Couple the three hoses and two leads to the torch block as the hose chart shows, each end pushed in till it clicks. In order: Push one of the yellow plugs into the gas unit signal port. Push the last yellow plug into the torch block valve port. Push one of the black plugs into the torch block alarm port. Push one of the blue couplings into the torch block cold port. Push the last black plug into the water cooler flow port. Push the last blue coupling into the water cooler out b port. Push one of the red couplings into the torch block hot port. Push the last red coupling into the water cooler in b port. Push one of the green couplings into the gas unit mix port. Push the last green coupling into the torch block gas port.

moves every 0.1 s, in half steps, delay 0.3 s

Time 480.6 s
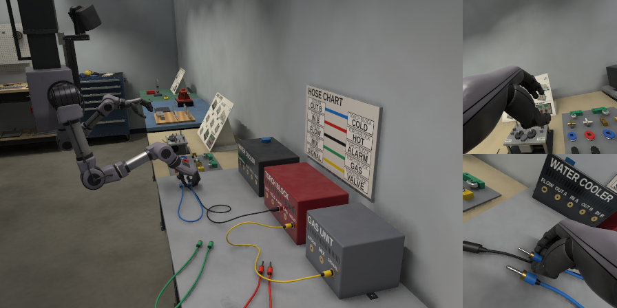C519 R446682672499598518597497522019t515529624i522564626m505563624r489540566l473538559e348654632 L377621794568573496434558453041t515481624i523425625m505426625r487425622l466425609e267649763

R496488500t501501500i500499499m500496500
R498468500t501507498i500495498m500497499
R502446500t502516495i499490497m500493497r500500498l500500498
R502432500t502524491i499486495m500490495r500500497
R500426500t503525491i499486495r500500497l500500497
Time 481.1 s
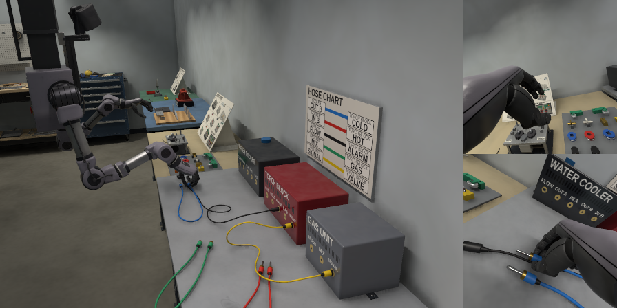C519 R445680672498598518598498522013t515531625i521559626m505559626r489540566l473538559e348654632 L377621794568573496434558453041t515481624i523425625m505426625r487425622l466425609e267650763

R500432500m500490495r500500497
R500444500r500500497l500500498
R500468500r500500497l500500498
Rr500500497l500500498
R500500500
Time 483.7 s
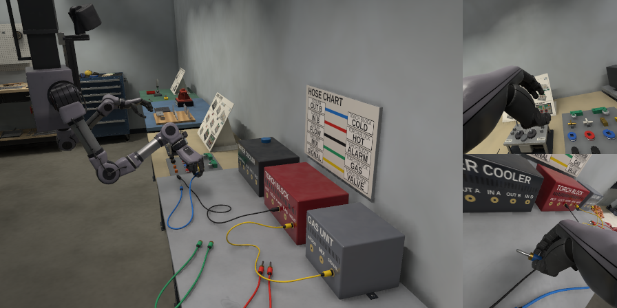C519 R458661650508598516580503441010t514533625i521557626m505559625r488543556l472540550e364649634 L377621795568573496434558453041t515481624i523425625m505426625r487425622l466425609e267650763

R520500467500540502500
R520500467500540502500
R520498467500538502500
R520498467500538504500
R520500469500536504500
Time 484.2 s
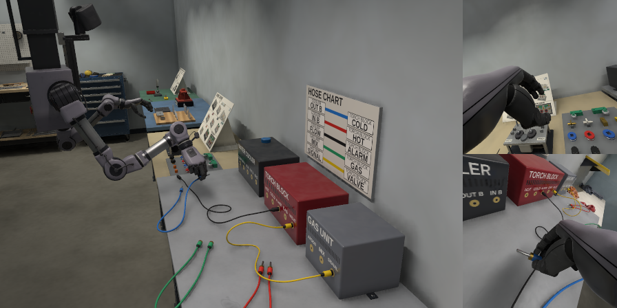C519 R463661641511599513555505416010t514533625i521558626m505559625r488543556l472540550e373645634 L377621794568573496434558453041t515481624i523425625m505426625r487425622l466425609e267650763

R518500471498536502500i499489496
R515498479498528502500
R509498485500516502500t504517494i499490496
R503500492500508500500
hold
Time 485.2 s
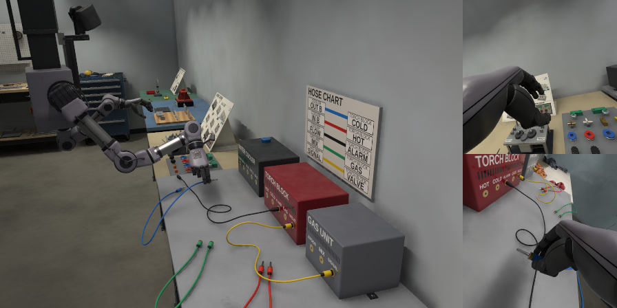C519 R469661631513599509515507401010t515533624i521558626m505559625r488543556l472540550e384638635 L377621794568573496434558453041t515481624i523425625m505426625r487425622l466425609e267650763

B504483500
R504498498 B508469500
B511456500
B514447500
B515441500
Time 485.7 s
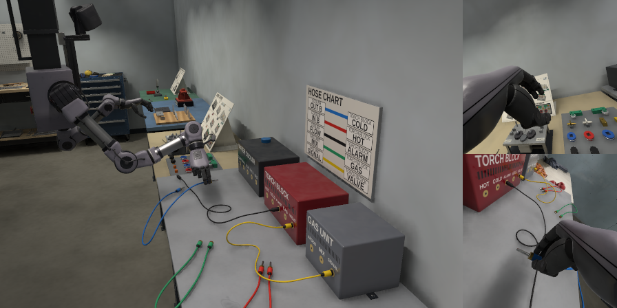C519 R471661629512599509516507401010t515533624i521558626m505559625r488543556l472540550e386638633 L378621793568574496434558453041t515481624i523425625m505426625r487425622l466425609e269649761

B516437500
B516437500
B516440500
B514446500
Rt502517495 B511455500
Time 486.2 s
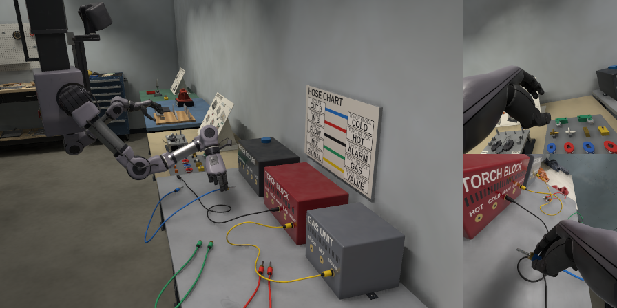C519 R490661607513599509516507401010t515533624i521558626m505559625r488543556l472540550e404638612 L398621771568573496434558453041t515481624i523425625m505426625r487425622l466425609e287649740

B508467500
B505480500
hold
hold
hold
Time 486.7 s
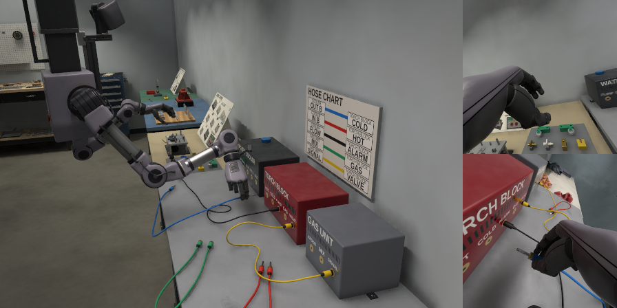C519 R509660586513599508515506401010t515533625i521558626m505559625r488543556l472540550e424638590 L417621750568573496434558453041t515481624i523425625m505426625r487425622l466425609e307650718

hold
hold
hold
hold
R502504502
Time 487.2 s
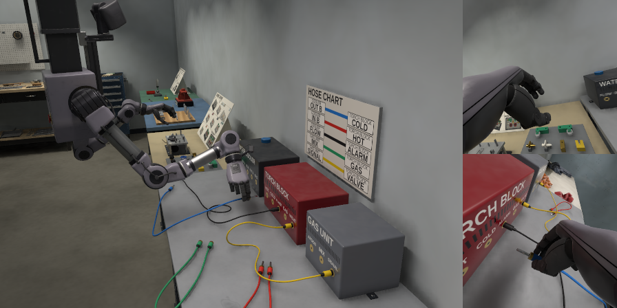C519 R509661586513599509515507401010t515533625i521558626m505559625r488543556l472540550e423638590 L417621750568573496434558453041t515481624i523425625m505426625r487425622l466425609e307650718

R506510502
R510518501
R512524503
R514526505
R514526505t502518494i499490497
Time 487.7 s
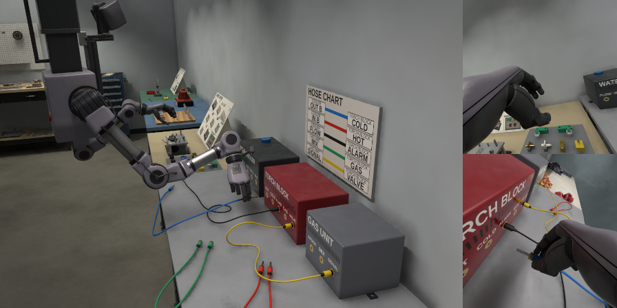C519 R510662586513599508515506401010t515533625i521558626m505559625r488543556l472540550e424638591 L417621750568573496434558453041t515481624i523425625m505426625r487425622l466425609e307650718

R512520503
R508512501
R504506500
hold
hold
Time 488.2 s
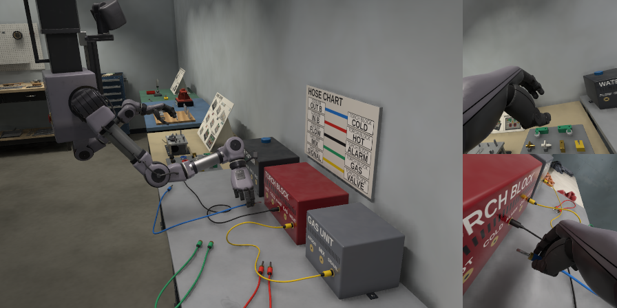C519 R513668587512599508515507401010t514533625i521558626m505559625r488543556l472540550e425637593 L417621750568573496434558453041t515481624i523425625m505426625r487425622l466425609e307650718

hold
hold
R510500503
R520498505500498502500
R531498508
R537498510502500502500
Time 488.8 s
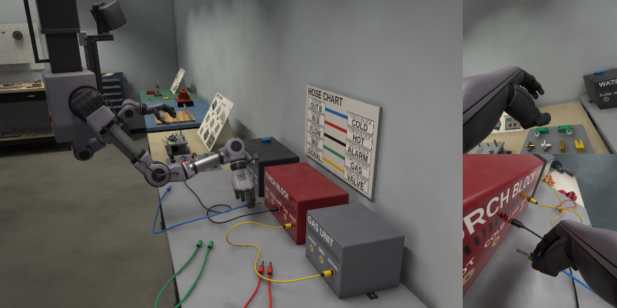C519 R514669587513599508515506401010t514533625i521558626m505559625r488543556l472540550e425637593 L417621750568573496434558453041t515481624i523425625m505426625r487425622l466425609e307650718

R535500510
R531498508500500502500t503519493i499489496
R522498507t503518494i499490496
R514498505t503519493i499489496
R510500503t502518494i499490496
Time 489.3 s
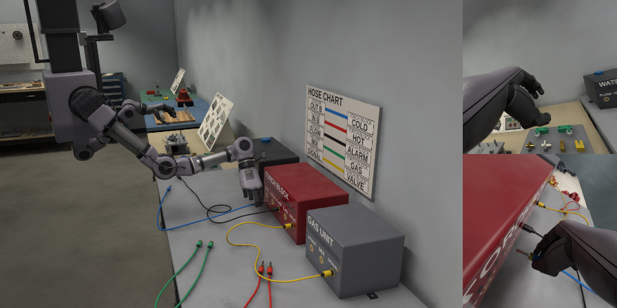C519 R522669589511599510516508402010t514533625i521558626m505559625r488543556l472540550e431631597 L417621750568573496434558453041t515481624i523425625m505426625r487425622l466425609e307650718

R508502501
R504500502
hold
hold
hold
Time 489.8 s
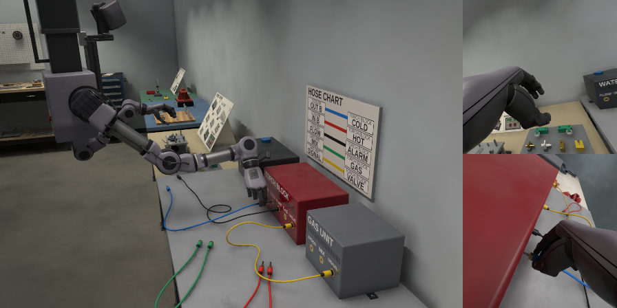C519 R525668590510599509516508402010t514533625i521558626m505559625r488543556l472540550e435627599 L417621750568573496434558453041t515481624i523425625m505426625r487425622l466425609e307650718

hold
R506498502t503521493i499488496m500492496l500500501
R512498505t504529488i499484494m500487494
R516496507t505530487i499483493m500487493
R516498507t505530487i498482493m500486493
R518496507t505534484i498480491m500484492
R521494509t506537481i498478490m500482490
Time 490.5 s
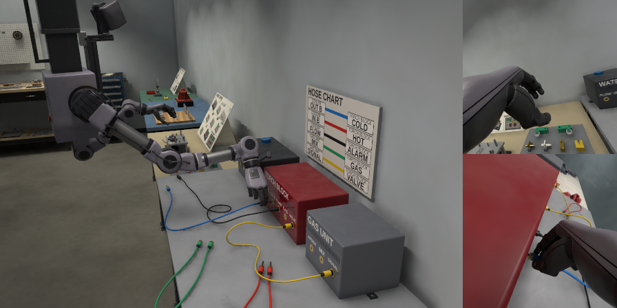C519 R526668590510599509516507402009t514534624i521558626m505559625r488543556l472540551e436626600 L417621750568573496434558453041t515481624i523425625m505426625r487425622l466425609e307650718

R521494509t507540478i498476489m500480489
R523494511
R527494512
R527494512
hold
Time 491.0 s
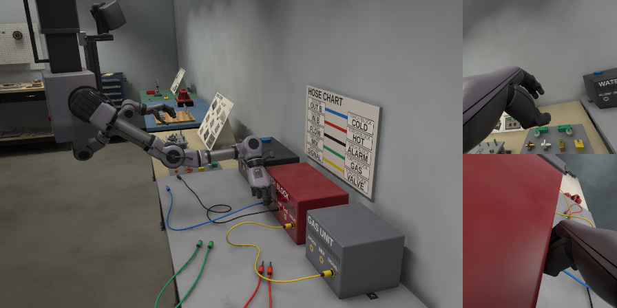C519 R529668591509599509516507401008t513535624i521558626m505559625r488543556l472540551e440621603 L416621749568574496434558453041t515481624i523425625m505426625r487425622l466425609e307650718

hold
hold
hold
R508494505
R502496502
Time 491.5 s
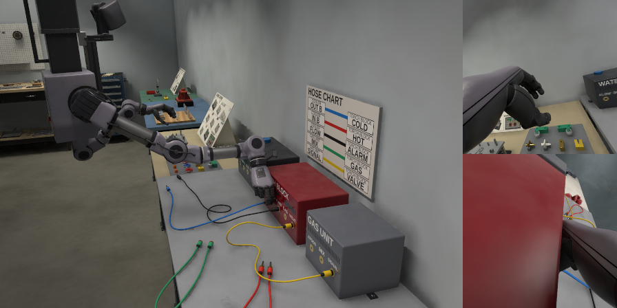C519 R532668592509599508515507401008t513535624i521558626m505559626r488543556l472540551e442617604 L416621749568574496434558453041t515481624i523425625m505426625r487425622l466425609e307650718

R498498498
R496500496
hold
R496500498
hold
hold
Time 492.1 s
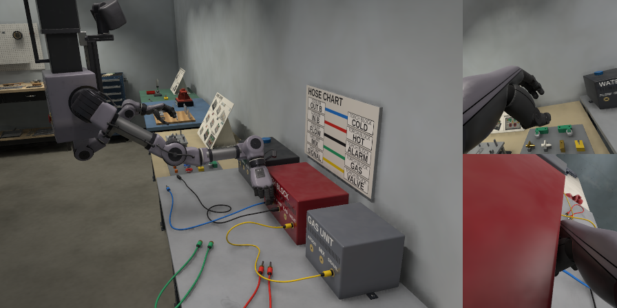C519 R531668591510599509516507402008t514535624i521558626m505559625r488543556l472540551e440620603 L417621750568573496434558453041t515481624i523425625m505426625r487425622l466425609e307650718

R498500500t505530486i498481492m500485492
R500500500t502511497i499493498m500495498
Rt500499500i500501500m500501500
hold
R498494500i500501500
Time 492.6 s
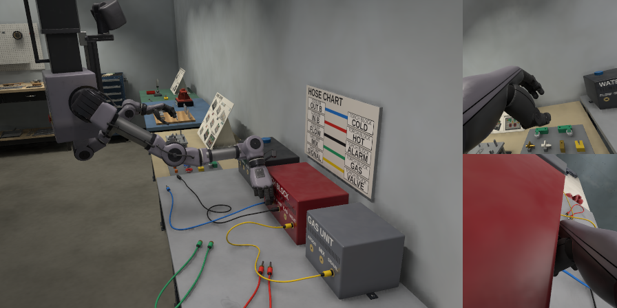C519 R531668591511599509516507402009t515534624i521558626m505559626r488543556l472540551e440620603 L417621750568573496434558453041t515481624i523425625m505426625r487425622l466425609e307650718

R494484498
R488472497500500498500t500499499i500502499m500502499
R478466493502500494500t500495500i501506499m500506500r500499502l500499502
R459464489503500490500t500494500r500499505l500499504
R443468484505500486500m500503500r500499505l500499504
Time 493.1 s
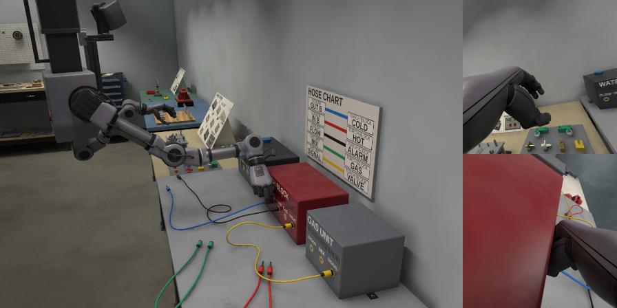C519 R531666591511599509516507402011t515534624i522560626m505560625r488543556l472540551e440621603 L417621750568573496434558453041t515481624i523425625m505426625r487425622l466425609e307650718

R435470482505500482500t500499500i500501500r500499506l500499504
R433470482505500482500r500499505l500499504
R447476487505500486500r500499504l500499503
R461484491503500490500l500499502
R482494495
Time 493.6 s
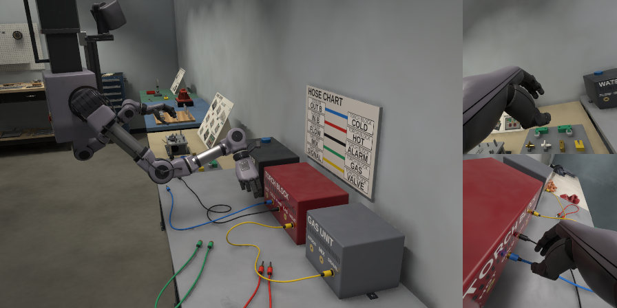C519 R518657588523597512517508402023t515528624i522566625m505565625r489541563l473538557e428634593 L417621750568573495434558453041t515481624i523425625m505426625r487425622l466425609e307649718

hold
R502500500
hold
B500501500
B500506500
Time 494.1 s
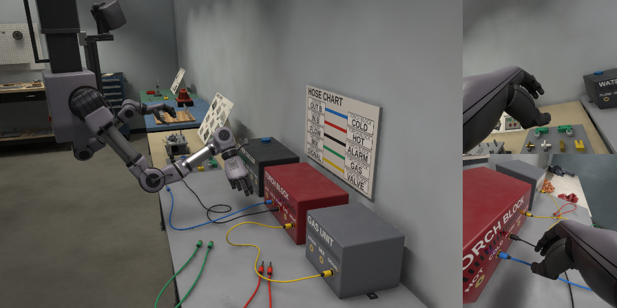C519 R512654587529595514518509402022t515528624i522566625m505565625r489540566l473537559e420640587 L417621750568573496434558453041t515481624i523425625m505426625r487425622l466425609e307649718

B499515500
B498525500
R496502504 B497536500
B497545500
B496554500
